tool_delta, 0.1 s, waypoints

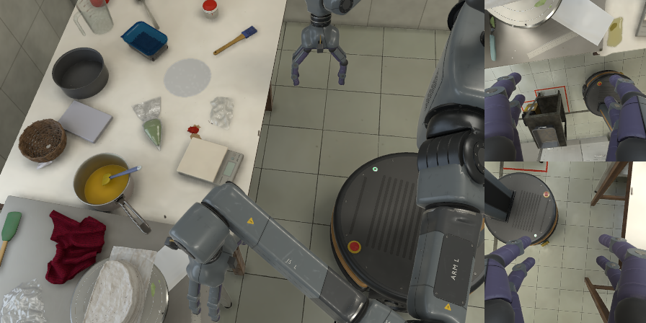R 121 1205 929, -2 93 -37, -100 1 6, 119, tips 22 -69 176, 22 69 176, -22 70 176, -22 -70 176. L -150 1018 266, 0 100 0, 34 0 94, 151, tips 22 88 176, 22 -88 176, -22 -88 176, -22 88 176. Camera 1952, -9 88 47, 100 10 0

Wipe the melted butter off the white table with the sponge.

R448442566506502489499t500500500i500500500m500500500r500500500 L500500500500500500500
